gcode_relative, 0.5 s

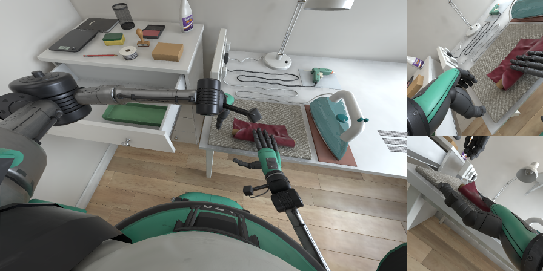R 371 -158 -20, 48 9 -87, 86 16 49, 96, tips 118 39 43, 27 145 96, 5 154 101, -17 145 98, -40 123 84. L 428 2 130, 1 1 -100, -96 27 -1, 63, tips 15 -8 124, 21 -85 125, 4 -86 125, -13 -86 122, -28 -88 109. Base. Camera 125 13 533, 48 10 -87, 17 -99 -2

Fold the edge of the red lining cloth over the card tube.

T1 G91 G1 X-0.6 Y0.1 Z0.3 A0.0 B0.0 C0.0 S93.6
T2 G91 G1 X0.0 Y0.0 Z0.0 A0.0 B0.0 C0.0 S62.7
